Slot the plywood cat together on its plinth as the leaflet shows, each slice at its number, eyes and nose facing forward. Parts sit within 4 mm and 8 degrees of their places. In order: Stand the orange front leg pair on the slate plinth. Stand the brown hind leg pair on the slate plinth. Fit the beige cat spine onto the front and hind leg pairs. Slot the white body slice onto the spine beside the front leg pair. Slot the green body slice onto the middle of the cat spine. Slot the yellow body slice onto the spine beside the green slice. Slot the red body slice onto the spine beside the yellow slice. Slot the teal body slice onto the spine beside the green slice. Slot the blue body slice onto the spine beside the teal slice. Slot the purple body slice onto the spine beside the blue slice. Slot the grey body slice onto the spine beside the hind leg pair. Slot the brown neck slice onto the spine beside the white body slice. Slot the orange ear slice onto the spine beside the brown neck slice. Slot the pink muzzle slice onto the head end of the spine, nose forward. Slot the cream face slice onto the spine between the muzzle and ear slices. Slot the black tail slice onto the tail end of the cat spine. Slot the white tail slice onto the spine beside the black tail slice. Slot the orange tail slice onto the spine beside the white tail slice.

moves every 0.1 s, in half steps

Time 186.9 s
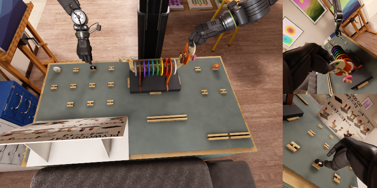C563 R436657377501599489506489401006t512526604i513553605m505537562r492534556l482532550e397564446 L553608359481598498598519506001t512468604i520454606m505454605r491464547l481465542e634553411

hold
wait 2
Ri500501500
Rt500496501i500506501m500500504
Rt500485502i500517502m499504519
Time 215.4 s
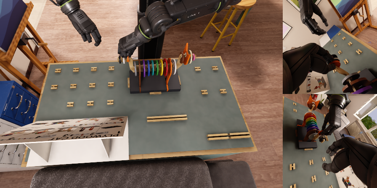C563 R454609365500600500574500433030t512518604i520560605m505560605r492534555l482533550e397559442 L488620355494600498600506507001t513468604i520454606m506454605r492465547l482465542e580568387

L503500503t502491497i499505498m499504498r500499500
L506500502t501497499i500502499m500502499
Lt500501500i500499500m500499500r500501500
L506498502t500501500m500499500r500501500
Lt500502500i499498500m500498500
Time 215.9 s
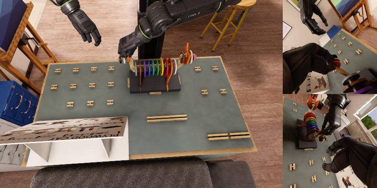C563 R454609365500600500574500433030t512518604i520560605m505560605r492534555l482533550e397559442 L488619355494600498600506507004t513469604i521452606m506452605r492465547l482465542e581568387

L503494503t500503500i500498500m500498500
L503484503t500504500i500497500m500497500
L503474503i500497500r500500501l500500501
L507462503500496500500t500508500i500492500m500493500r500499504l501502504
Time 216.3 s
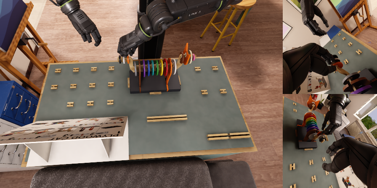C563 R454609365500600500574500433030t512518604i520560605m505560605r492534555l482533550e397559442 L488617355494600498600506507011t513472604i521449606m506449605r492465547l481465543e581567386

L513456505500494500500t499510500i499490500m500490500r500501504l500501503
L538454508500488500500l500501505
L563456514501484498500m499496500r500502503
L592464517503478499500l501501503
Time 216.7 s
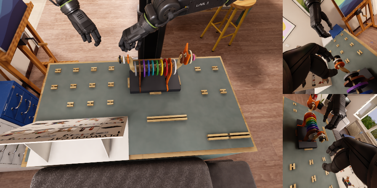C563 R454610365500600500574500433030t512518604i520560605m505560605r492534555l482533550e397559442 L493610356495600498599505513029t512482604i520440606m506440605r492466551l482467548e588563386

L610472522503476499500r500500502l501500502e603474522
L620480524503474499500r500500502e610478533
L621484525503472499500l500500501e609476541
L621490525503472497500e605484550
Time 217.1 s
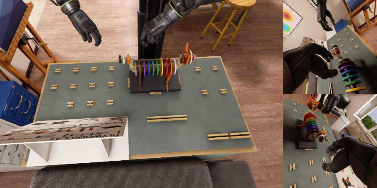C563 R454609365500600500574500433030t512518604i520560605m505560605r492534555l482533550e397559442 L514605359496600498596505529030t512482604i520439606m505440605r492467554l482467550e608559392

L622494523503472497500r500499501
L624500524503474497500
L624506524501474496500
L623510525501472496500
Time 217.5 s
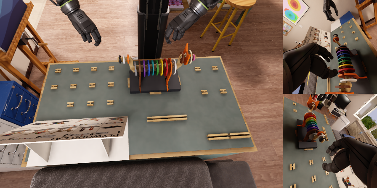C563 R454609365500600500574500433030t512518604i520560605m505560605r492534555l482533550e397559442 L536605363497600498589503545030t512482604i520439606m505440605r492466555l482467550e626557404

L624512524503472497500
L622512523503472499500
L622510523503472499500
L621510525501474496500
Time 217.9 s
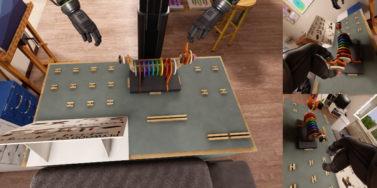C563 R454609365500600500574500433030t512518604i520560605m505560605r492534555l482533550e397559442 L558607367498600499580502560030t512482604i520439606m505440605r492466555l482467550e640556421

L620510524501474496500
L608510521503476497500
L591508519503480499500
L568504514501484498500
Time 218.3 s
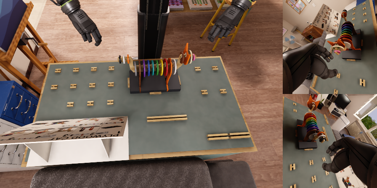C563 R454609365500600500574500433030t512518604i520560605m505560605r492534555l482533550e397559442 L577609371499600500570501572030t512482604i520439606m505440605r492466555l482467550e648553437

L548504510501488498500
R499500502 L526502506
hold
hold
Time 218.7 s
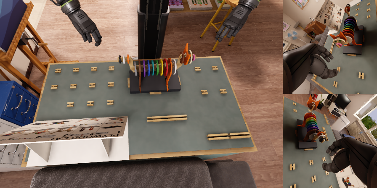C563 R454609365500600500574500433030t512518604i520560605m505560605r492534555l482533550e397559442 L584610372500600500566500575030t512482604i520439606m505440605r492466555l482467550e650552442

hold
hold
L501498503
hold
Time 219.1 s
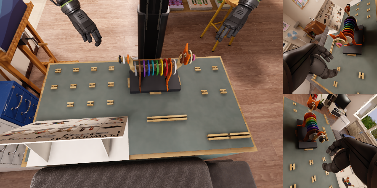C563 R454610365500600500574500433030t512518604i520560605m505560605r492534555l482533550e397559442 L584610372500600500566500575030t512482604i520439606m505440605r492466555l482467550e650552442

hold
hold
hold
hold
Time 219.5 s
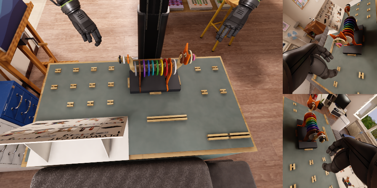C563 R454610365500600500574500433030t512518604i520560605m505560605r492534555l482533550e397559442 L584610372500600500566500575030t512482604i520439606m505440605r492466555l482467550e650552443

done
